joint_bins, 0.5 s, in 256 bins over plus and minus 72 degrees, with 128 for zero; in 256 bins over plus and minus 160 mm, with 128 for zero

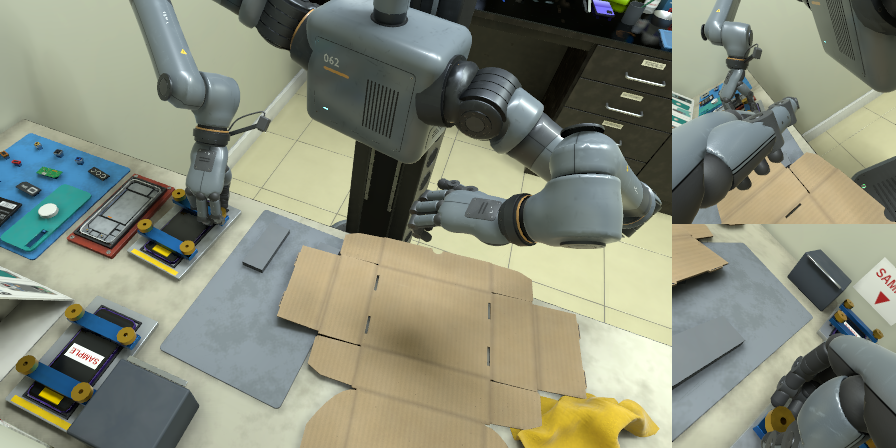R joints 113 90 -115 137 -112 42 -124, 412 -129 874, -1 -2 -100, 91 41 -2, 21, tips 17 28 124, 25 66 124, 6 66 125, -13 40 67. L joints -12 67 45 134 137 -103 -30, 296 287 1003, -20 -11 -97, -12 99 -9, 0, tips 67 -95 79, 27 -81 105, 6 -85 111, -16 -79 106. Torso joints 546. Camera 755 350 1516, -55 -33 -77, -57 82 5

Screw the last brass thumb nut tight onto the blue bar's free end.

129 109 137 131 116 165 197 7 129 144 122 127 122 126 128 122 125 128 128 125 128 128 128 128 128 128 128 0 128 128 128 128 128 128 128 128 128 128 128 128 128
